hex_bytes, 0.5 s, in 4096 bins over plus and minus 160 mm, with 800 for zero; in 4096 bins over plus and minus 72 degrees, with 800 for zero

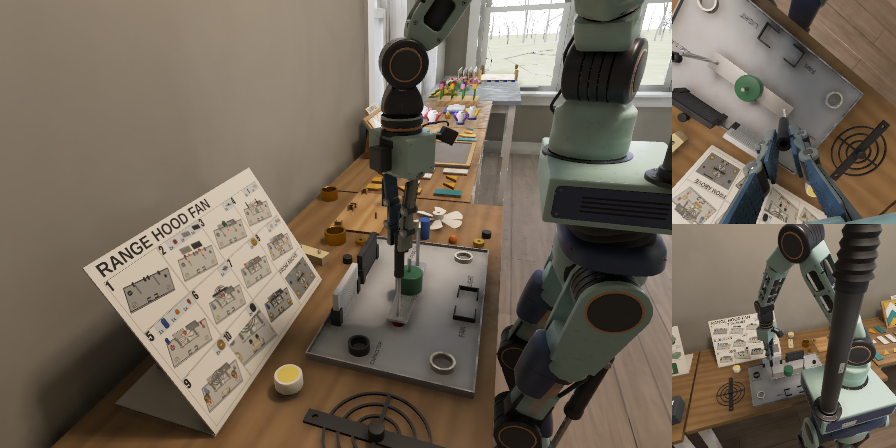R 93 337 639, 0 100 0, 51 0 -86, 16. Base. Camera 535, -2 44 90, 100 5 0

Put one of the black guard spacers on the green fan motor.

7FF807B397F77F47F2F1E800800800
